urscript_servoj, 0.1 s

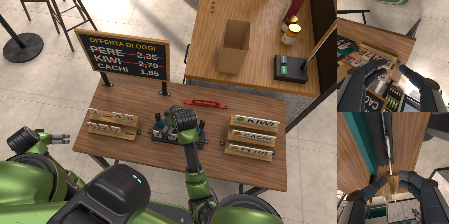R joints -24 7 119 4 -85 -147, 478 29 1007, -10 41 -91, -100 -3 9, 25, tips 0 -21 145, 12 21 146, -12 21 146. L joints 57 -3 132 6 -103 -132, 338 463 1007, 41 -36 -84, 0 92 -40, 25, tips 0 22 145, 12 -21 146, -12 -21 146. Torso joints 671. Base. Camera 59 -91 1991, 45 10 -89, 19 -98 -2
servoj([-0.4201, 0.1180, 2.0840, 0.0765, -1.4856, -2.5599]) # right
rq_move(204) # right
set_thumb([0.000, -0.021, 0.145]) # right
set_index([0.012, 0.021, 0.146]) # right
set_middle([-0.012, 0.021, 0.146]) # right
servoj([1.0024, -0.0577, 2.3097, 0.0986, -1.8017, -2.3017]) # left
rq_move(203) # left
set_thumb([0.000, 0.022, 0.145]) # left
set_index([0.012, -0.021, 0.146]) # left
set_middle([-0.012, -0.021, 0.146]) # left
set_torso([0.671])
set_base([0.000, 0.000, 0.0000])

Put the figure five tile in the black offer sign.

servoj([-0.5974, 0.1865, 2.0061, -0.0576, -1.4515, -2.4162]) # right
set_thumb([0.000, -0.022, 0.145]) # right
set_middle([-0.012, 0.022, 0.146]) # right
set_base([0.000, 0.000, -0.0003])
